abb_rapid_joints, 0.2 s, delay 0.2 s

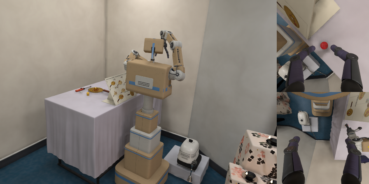R joints 160 -18 -131 49 16 105 157, 282 34 1421, 0 0 -100, 0 100 0, 126, tips 0 -74 146, 0 74 147. L joints 109 28 -129 102 -77 20 27, 326 333 999, -26 22 -94, 64 77 1, 43, tips 0 30 147, 0 -29 146. Torso joints 601. Base. Camera -1725 -909 1765, 81 49 -33, 53 -84 6
T_ROB_R: MoveAbsJ [160.4,-17.7,-130.9,49.3,16.1,105.1,156.9], vmax, fine, tool0;
T_ROB_R: g_MoveTo 126.1;
T_ROB_R: Set_thumb [0.0,-74.4,146.1];
T_ROB_R: Set_index [0.0,73.6,146.7];
T_ROB_L: MoveAbsJ [109.3,27.8,-128.5,101.7,-76.6,20.1,26.8], vmax, fine, tool0;
T_ROB_L: g_MoveTo 43.1;
T_ROB_L: Set_thumb [0.0,30.3,146.5];
T_ROB_L: Set_index [0.0,-29.4,146.3];
Set_torso [600.6];
Set_base [0.0,0.0,0.0];

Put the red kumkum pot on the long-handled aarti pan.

T_ROB_R: MoveAbsJ [160.4,-17.6,-130.9,49.5,16.1,105.0,156.9], vmax, fine, tool0;
T_ROB_L: MoveAbsJ [108.6,27.9,-128.6,101.3,-76.2,19.7,26.6], vmax, fine, tool0;
T_ROB_L: Set_index [0.0,-29.6,146.4];
Set_base [0.2,0.1,0.0];
